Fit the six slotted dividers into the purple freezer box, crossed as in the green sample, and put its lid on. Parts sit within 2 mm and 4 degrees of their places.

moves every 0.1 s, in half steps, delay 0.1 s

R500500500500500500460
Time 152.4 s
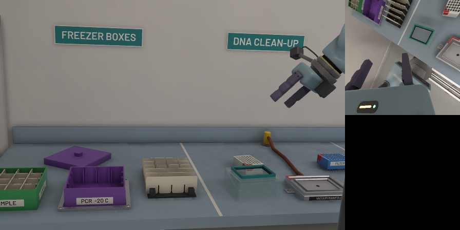C513 R567540465438576521561530573072e605464381

R492502504504498498460
R481506513509494494460
R463510525513488489460
R447514536520482485463
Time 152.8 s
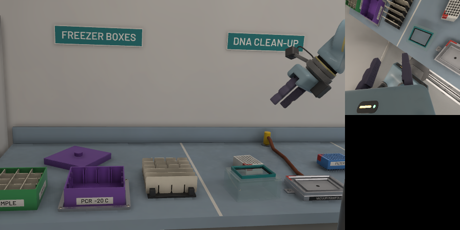C513 R562542468441577523559523577037e604463384

R434518544523478485500
R426522548523476485500
R419526550518474488500
R418530549513472495500
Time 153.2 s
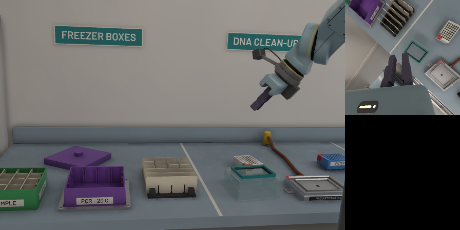C513 R547547478445580525546504589014e599463398

R417536551508472499500
R415538550504474501500
R416540548502474504500
R417542547502472504500
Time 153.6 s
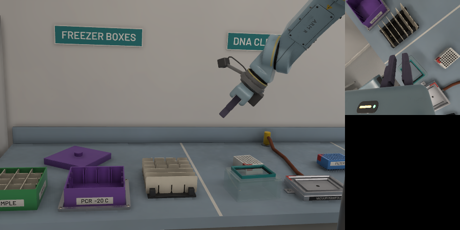C513 R531554487441579518529500596014e592466414

R419544548501474506500
R419546545501474506500
R423548546501474506500
R421550544500474507500
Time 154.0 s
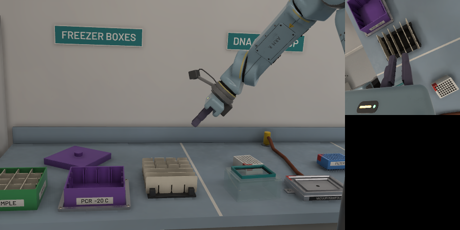C513 R513564497436577506509500600014e583475435

R420552546501476508500
R424550544500476510500
R433544538499478509500
R450534528500484507500
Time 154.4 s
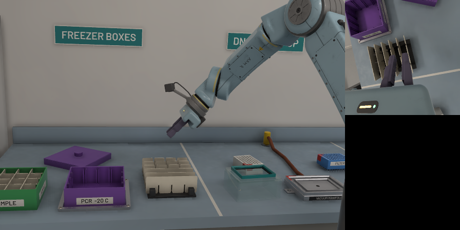C513 R497575507431572493491501600014e574489454

R470518515502490504500
R490506507
hold
hold
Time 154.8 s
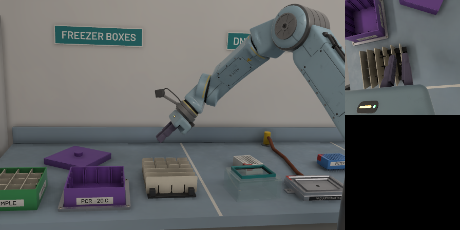C513 R491579510430571489485500599014e569497461

R500502500
R500512497
R501522496
R499540494
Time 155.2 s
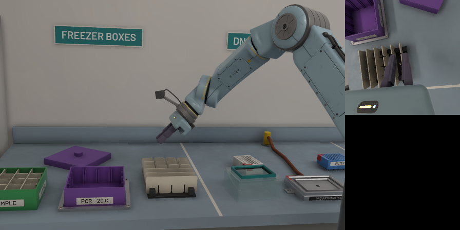C513 R491580510430571490485500599014e569497461

R499554492
R498554489499500502500
R500538493
R502530494
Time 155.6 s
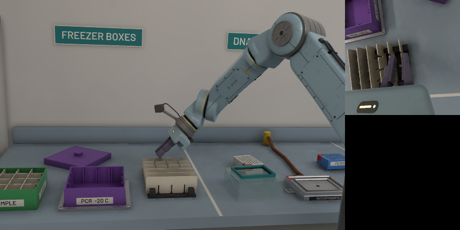C513 R491590508430570489485500599014e569502464

R500520497
R501510498
hold
hold
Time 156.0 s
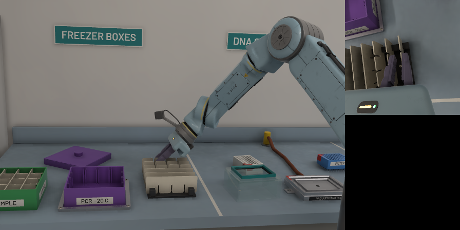C513 R491594507430570489485500599014e569504466

hold
R500500500500500500486
hold
hold
hold
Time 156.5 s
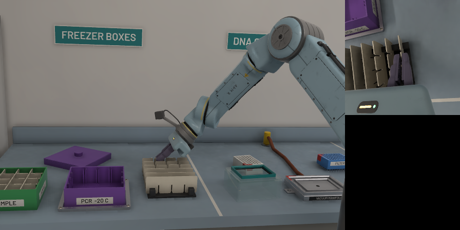C513 R491594507430570489485500599001e569504466

R500488500
R500466500
R495442497
R487418491
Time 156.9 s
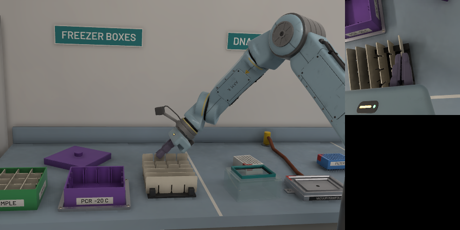C513 R491587507430570490485500599001e569500463

R464426474
R438462453
R417494441
R411500436
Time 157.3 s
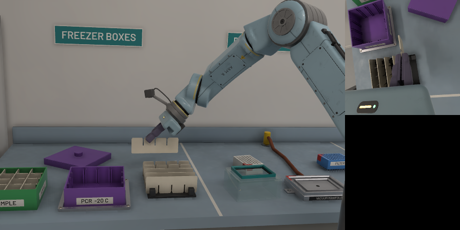C513 R481578500430570489485500599001e566495457

R413498435
R412500437
R412500437
R412500437
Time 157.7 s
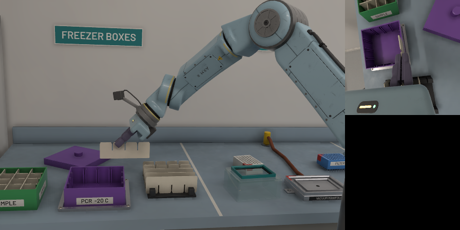C513 R462578486430571489485500599001e554496450

R428506446
R452518463
R476522483
hold
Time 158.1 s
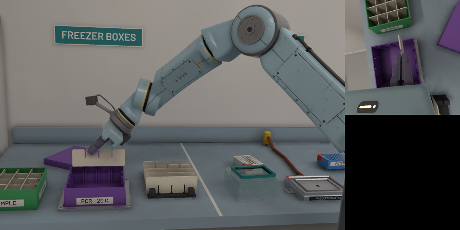C513 R448581476430571489485500599001e543500445

hold
hold
hold
R500506500
R498512499
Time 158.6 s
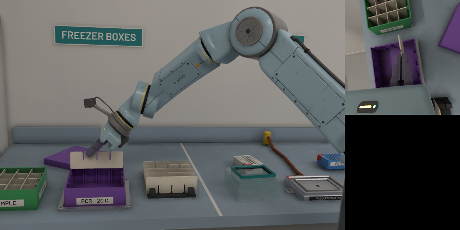C513 R448581476430570489485500599001e543501445

R498516499
R500518500
R500522500
R500528500498502499500
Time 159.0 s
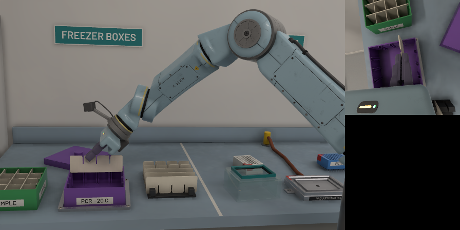C513 R448584476430570489485500599001e543502446

R499532502
R502534501500500500500
R500532500
R500526500
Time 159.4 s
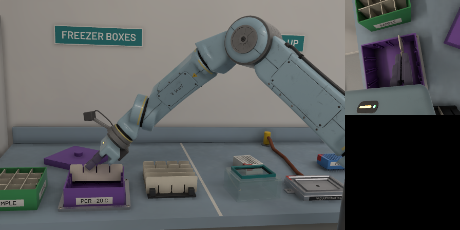C513 R448591476430571489486501599001e542505449

R500518500
R500512500
R500506500
R500504500
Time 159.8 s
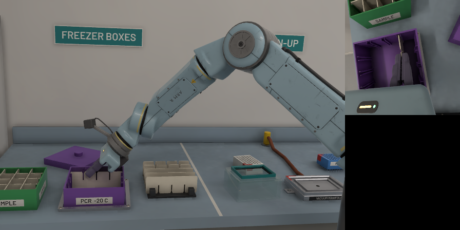C513 R448595476430571489486501599001e541508451

hold
hold
R500500500
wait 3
R500500500500500500510
R500500500500500500508
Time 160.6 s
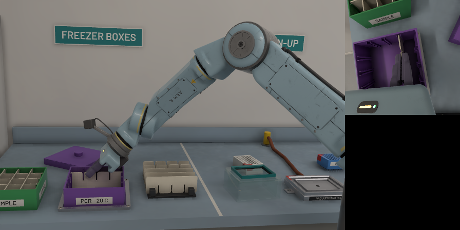C513 R448595476430571489486501599001e541508451

hold
hold
R499498502
R499490504
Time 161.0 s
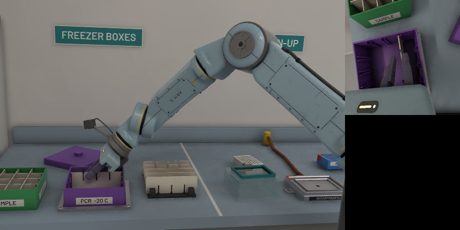C513 R448595476430571489486501599014e541508451

R505474506
R516450512
R538446522
R566468538
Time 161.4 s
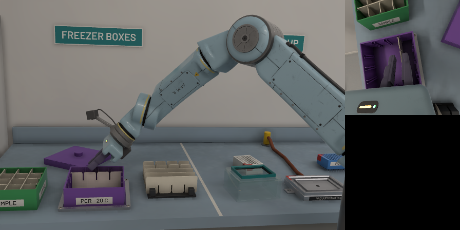C513 R452586479430571489486500599014e545502449

R587494550
R595502553
R596502554
R595502553
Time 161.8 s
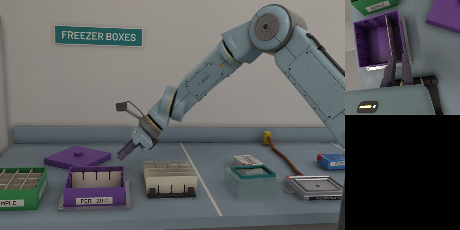C513 R469585489430571490486500599014e555499453

R595504553501500498500
R588506549
R574516541
R541532522498500499500
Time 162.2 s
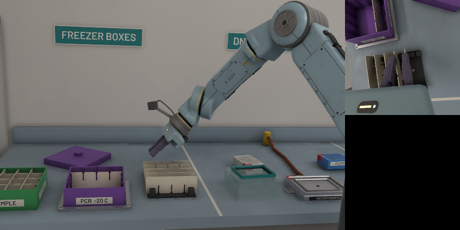C513 R489586500430571490486500599014e568496459

R512540504
R501536496
R501524496
R500510497
